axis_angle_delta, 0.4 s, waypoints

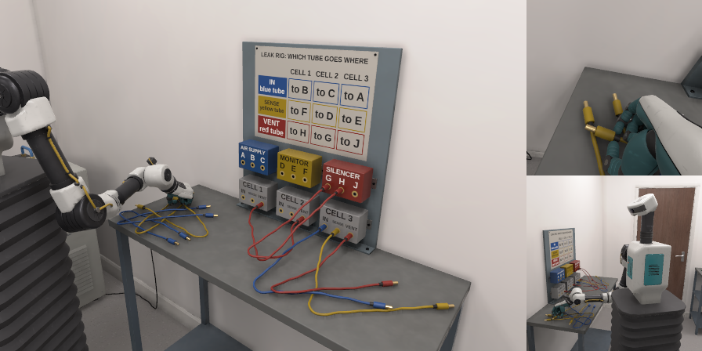R 483 -334 -1, 28 33 -90, 78 -62 1, 3, tips 17 34 105, 18 60 107, 7 43 73, -10 41 65, -22 39 59. Base. Camera -758 -977 636, 91 23 -36, 25 -97 1

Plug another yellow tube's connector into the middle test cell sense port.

position: -0.1 0.0 -0.3; rotation: 0.53 0.85 -0.01 0.6; gripper: 0.0; thumb: 0.1 0.9 -0.4; index: 0.1 -1.0 -0.4; middle: 0.0 0.0 -0.4; ring: 0.0 0.0 -0.4; little: 0.1 0.1 -0.3
base: 0.0 0.0 0.0
